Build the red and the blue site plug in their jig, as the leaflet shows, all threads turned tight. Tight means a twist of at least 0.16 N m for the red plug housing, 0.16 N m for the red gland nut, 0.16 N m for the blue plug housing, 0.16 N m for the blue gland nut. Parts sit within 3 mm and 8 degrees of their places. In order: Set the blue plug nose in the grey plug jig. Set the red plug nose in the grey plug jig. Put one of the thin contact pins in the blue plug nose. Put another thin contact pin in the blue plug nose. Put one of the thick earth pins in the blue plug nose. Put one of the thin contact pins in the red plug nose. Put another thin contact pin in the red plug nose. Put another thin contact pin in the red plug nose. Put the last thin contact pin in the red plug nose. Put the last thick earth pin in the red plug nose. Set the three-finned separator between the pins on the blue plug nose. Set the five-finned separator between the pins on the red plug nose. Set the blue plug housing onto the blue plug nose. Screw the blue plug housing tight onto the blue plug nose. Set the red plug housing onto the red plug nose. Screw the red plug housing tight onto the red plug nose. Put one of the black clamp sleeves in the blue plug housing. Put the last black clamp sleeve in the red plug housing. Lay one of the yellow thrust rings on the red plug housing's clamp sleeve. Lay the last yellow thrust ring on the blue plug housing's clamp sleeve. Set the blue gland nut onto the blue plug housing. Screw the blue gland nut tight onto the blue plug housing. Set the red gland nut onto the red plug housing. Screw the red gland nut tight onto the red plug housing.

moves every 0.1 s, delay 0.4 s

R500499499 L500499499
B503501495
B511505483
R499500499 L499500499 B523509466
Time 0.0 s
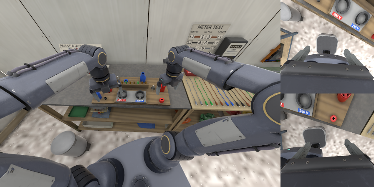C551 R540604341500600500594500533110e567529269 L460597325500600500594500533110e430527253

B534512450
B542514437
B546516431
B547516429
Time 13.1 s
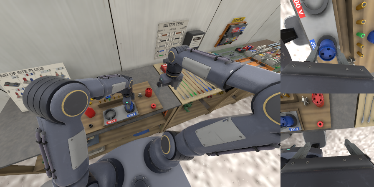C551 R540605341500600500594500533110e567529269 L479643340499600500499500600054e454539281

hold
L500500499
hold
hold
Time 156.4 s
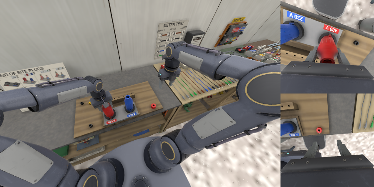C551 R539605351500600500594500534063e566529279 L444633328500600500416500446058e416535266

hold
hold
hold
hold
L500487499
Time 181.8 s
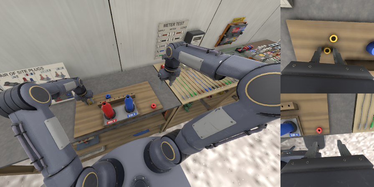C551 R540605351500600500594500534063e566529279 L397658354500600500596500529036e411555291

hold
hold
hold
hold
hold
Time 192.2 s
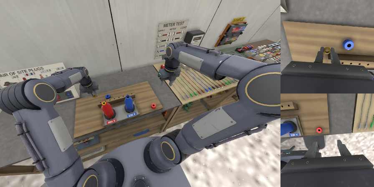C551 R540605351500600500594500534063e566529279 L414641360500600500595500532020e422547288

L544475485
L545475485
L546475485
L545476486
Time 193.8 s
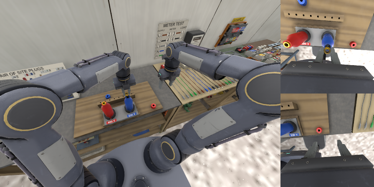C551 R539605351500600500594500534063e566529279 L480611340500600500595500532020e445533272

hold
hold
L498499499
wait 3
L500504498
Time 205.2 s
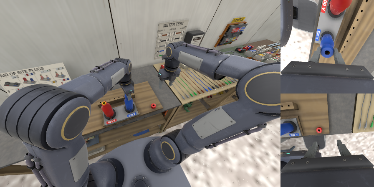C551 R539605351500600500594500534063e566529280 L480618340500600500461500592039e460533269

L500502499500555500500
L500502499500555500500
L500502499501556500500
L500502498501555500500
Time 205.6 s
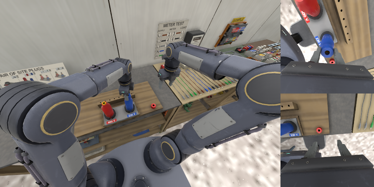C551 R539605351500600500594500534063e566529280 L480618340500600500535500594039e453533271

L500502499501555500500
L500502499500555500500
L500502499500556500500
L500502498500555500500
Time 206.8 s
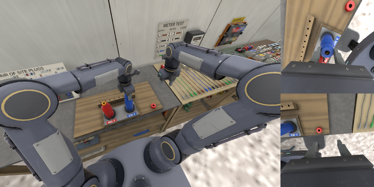C551 R539605351500600500594500534063e566529279 L480618340500600500544500410039e437537279

L499501499500556500500
L500501499501556500500
L500501499501551500500
L499501499500534500500
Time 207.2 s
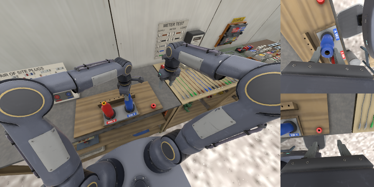C551 R539605351500600500594500534063e566529279 L480618340500600500469500405039e432539282

L499501499500513500500
hold
L500501499501501500500
hold
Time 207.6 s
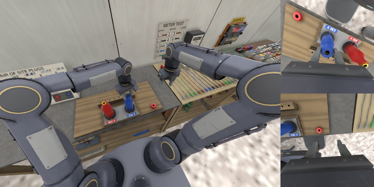C551 R539605351500600500594500534063e566529279 L480618340500600500417500445039e428542284

hold
L500501499500500500510
hold
hold
hold
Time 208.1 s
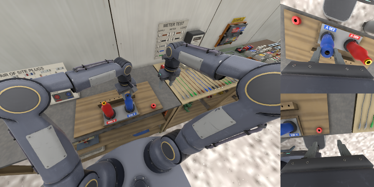C551 R539605351500600500594500534063e566529279 L480618340500600500415500447039e428542284

L499500499
L499499499
L499499499501496500500
L500499499500478500500
L500499499500458500500
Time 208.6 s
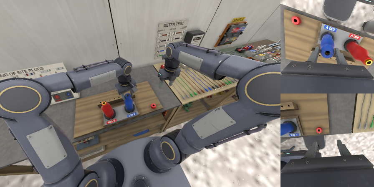C551 R539605351500600500594500534063e566529279 L480618340500600500415500447049e428542284

L500499499500446500500
L500499498501444500500
L499499498500444500500
L499499499500444499500
L499500500500443499500
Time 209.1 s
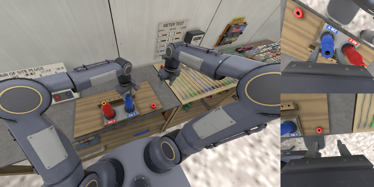C551 R539605351500600500594500534063e566529279 L480618340500600500442500418049e431540282

L500500499500443500500
L500499498500444500500
L500499498500444500500
L499499499500444500500
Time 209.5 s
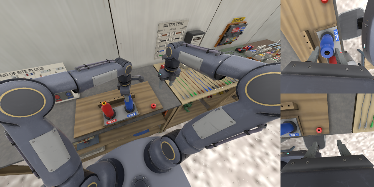C551 R539605351500600500594500534063e566529279 L480618340500600500518500402049e435537279

L499499499500444500500
L499499499500444500500
L500500498500444500500
L500500499500445500500
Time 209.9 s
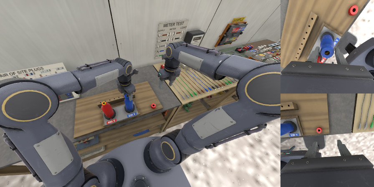C551 R539605351500600500594500534063e566529279 L480618340500600500583500445049e441535277

L499500499500444500500
L499499499501444500500
L499499498501444500500
L500499498500445500500
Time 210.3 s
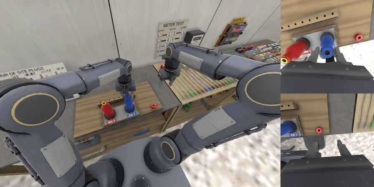C551 R539605351500600500594500534063e566529279 L480618340500600500598500522049e446534274

L499499499500445499500
L500499499500443499500
L499500498500444500500
L500500498500443500500
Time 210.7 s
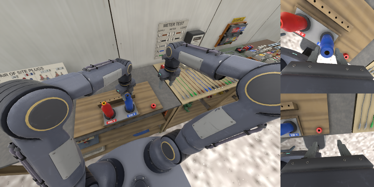C551 R539605351500600500594500534063e566529279 L480618340500600500553500585049e452533272

L499499499500447500500e520501494
L499499499500467500500
L500499499500487500500
hold
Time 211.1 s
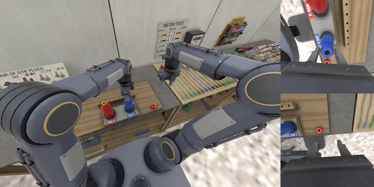C551 R539605351500600500594500534063e566529279 L480618340500600500475500597049e459533269

L499500499501500500460
L499500498501501500460
L499499498500501500460
hold
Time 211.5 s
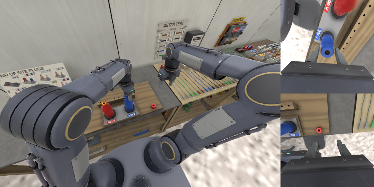C551 R539605351500600500594500534063e566529279 L480618340500600500439500579049e462533268

hold
L500500499500500500460
L500500499500501500500
L500500499500508500500
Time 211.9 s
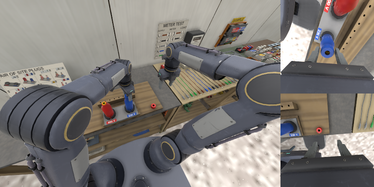C551 R539605351500600500594500534063e566529279 L480618340500600500439500580047e462533268

L499501499500517500500
L499501499500532500500
L499501499500546500500
L499501499500554500500
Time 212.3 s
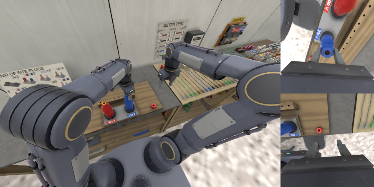C551 R539605351500600500594500534063e566529279 L480618340500600500441500580040e462533269

L499501499501556500500
L499501499501555500500
L499501499500556500500
L500501499500555500500
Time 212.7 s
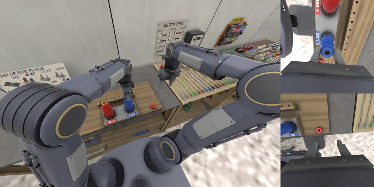C551 R539605351500600500594500534063e566529280 L480618340500600500487500599040e457533270

L500501499501555500500
L500501499501556500500
L499501499500555500500
L500501499500556500500
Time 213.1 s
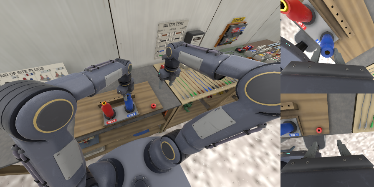C551 R539605351500600500594500534063e566529280 L480618340500600500560500580040e450533273

L500501499500555500500
L500501499500556500500
L499500499500555500500
L500500499500555500500
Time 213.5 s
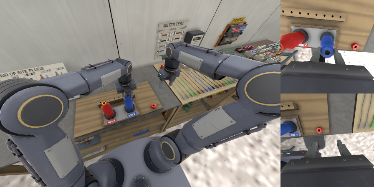C551 R539605351500600500594500534063e566529279 L480618340500600500599500515040e444534275

L500500499500554500500
L500500499500554500500
L499500499501555500500
L499500499501556500500
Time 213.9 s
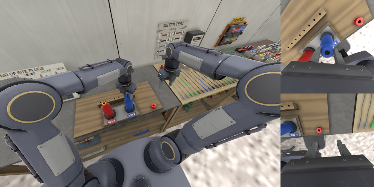C551 R539605351500600500594500534063e566529279 L480618340500600500580500440040e439536278

L499500499500555500500
L500500499500554500500
L500500499500554500500
L500500499501555500500
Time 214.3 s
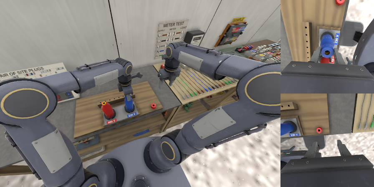C551 R539605351500600500594500534063e566529279 L480619340500600500516500401040e434538280

L500500499500552500500
L500500499500534500500
hold
hold
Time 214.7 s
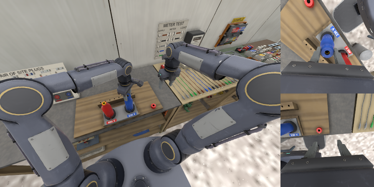C551 R539605351500600500594500534063e566529279 L480619340500600500442500418040e429541283

hold
L500500499500500499510
L499500499500500499509
hold
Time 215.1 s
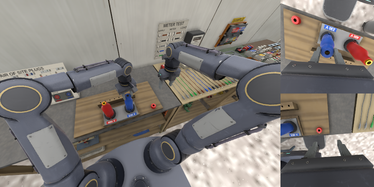C551 R539605351500600500594500534063e566529279 L480619340500600500415500447040e428542284

L500499498501500500500
L500499498501488500500
L500499499500467500500
L499499499500451500500
L500499499500444500500
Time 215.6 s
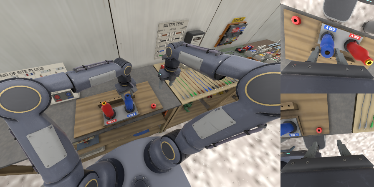C551 R539605351500600500594500534063e566529279 L480619340500600500415500447049e427542284

L500499498500443500500
L500499499500444500500
L499499499500443500500
L499500499500443500500
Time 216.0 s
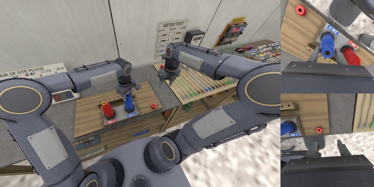C551 R539605351500600500594500534063e566529279 L480619340500600500451500413049e431540282

L499500499500444500500
L500499499500443500500
L500499499501444500500
L499499498501445500500
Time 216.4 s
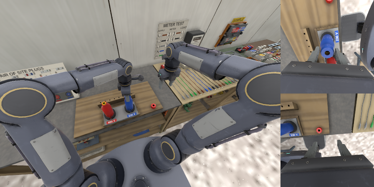C551 R539605351500600500594500534063e566529279 L480619340500600500528500404049e436537279

L499499498500444499500
L499499499500444499500
L500500499500444500500
L500500499500444500500
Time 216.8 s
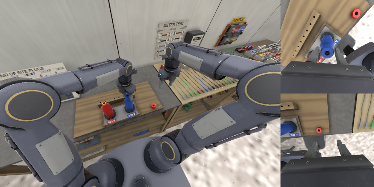C551 R539605351500600500594500534063e566529279 L480619340499600500588501453049e441535276

L500499499500444500500
L499499499500444500500
L499499498500444500500
L499499498500443500500
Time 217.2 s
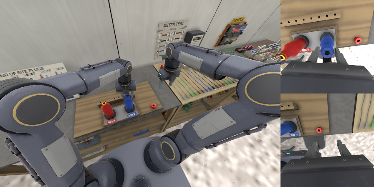C551 R539605351500600500594500534063e566529279 L480619340500600500595500531049e447534274

L499500498500443500500
L499500499501444500500
L500500499501443500500
L500499499500443500500
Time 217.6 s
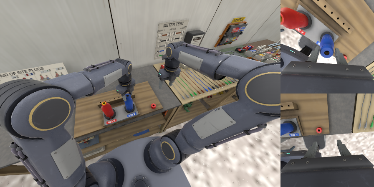C551 R539605351500600500594500534063e566529279 L480619340500600500544500590049e453533271

L499499499500456499500
L499499499500478500500
L499499498501494500500
hold
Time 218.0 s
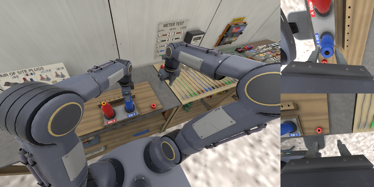C551 R539605351500600500594500534063e566529279 L480619340500600500465500594049e460533269

L499499498500500500460
L500500499500500500460
L500500499500500500460
hold
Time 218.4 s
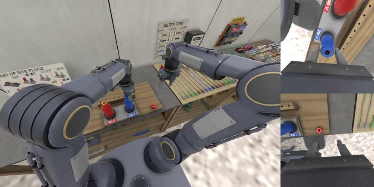C551 R539605351500600500594500534063e566529279 L480619340500600500439500579049e461533268

L499499498500500500490
L499499498500500500490
L499499499500504500490
L499500499500512500500
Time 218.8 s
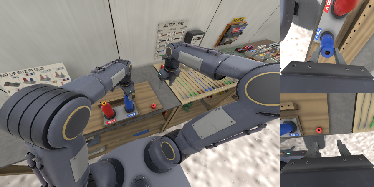C551 R539605351500600500594500534063e566529279 L480619340500600500439500579040e462533268

L499500499500525500500
L499500498500540500500
L499500499500550500500
L499500499500554500500
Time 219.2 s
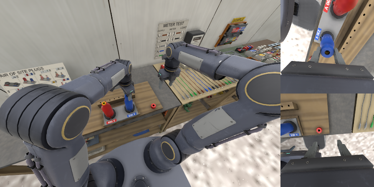C551 R539605351500600500594500534063e566529279 L480619340500600500445500583040e461533269

L499500499500554500500
L499500499500554500500
L499500499500555500500
L499500499501556500500
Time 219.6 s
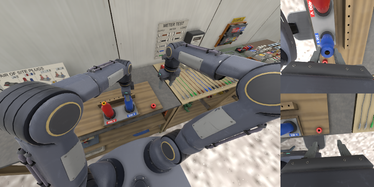C551 R539605351500600500594500534063e566529279 L480619340500600500507500600040e455533271

L499500499501555500500
L499500499501555501500
L500500499501554501500
L500500499500554500500
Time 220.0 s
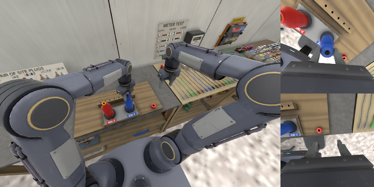C551 R539605351500600500594500534063e566529279 L480619340500600500575500566040e448533273

L500500499500555500500
L499500499500555500500
L500500499500554500500
L500500499500554500500
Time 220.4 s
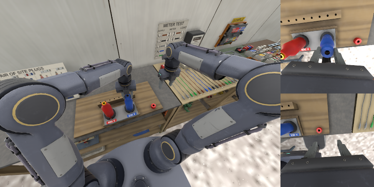C551 R539605351500600500594500534063e566529279 L480619340500600500600500495040e443535276

L500500499501556500500
L500500499501555500500
L500500499501554500500
L500500499501554500500
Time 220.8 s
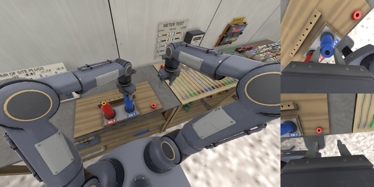C551 R539605351500600500594500534063e566529279 L480619340500600500568500426040e438537278

L499500499501555500500
L499499499501555500500
L500499499501554500500
L500499499501555500500
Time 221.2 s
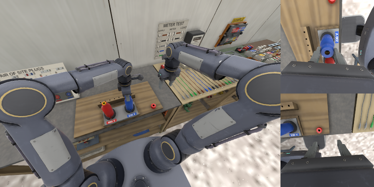C551 R539605351500600500594500534063e566529279 L480619340500600500497500400040e433539281

L500499499500544500500
L500499499500522500500
L500499499
hold
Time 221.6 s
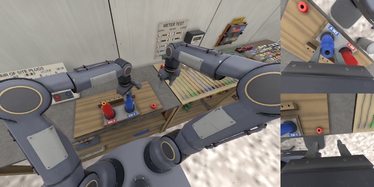C551 R539605351500600500594500534063e566529279 L480619340500600500427500432040e428542284

hold
L500499499501500500510
L500499499501500500509
hold
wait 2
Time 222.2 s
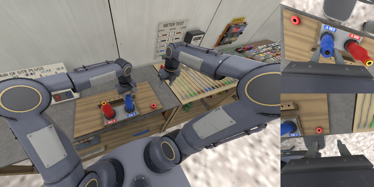C551 R539605351500600500594500534063e566529279 L480619340500600500415500447040e427543285

hold
hold
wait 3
L499500499500488499500
L499500499500467499500
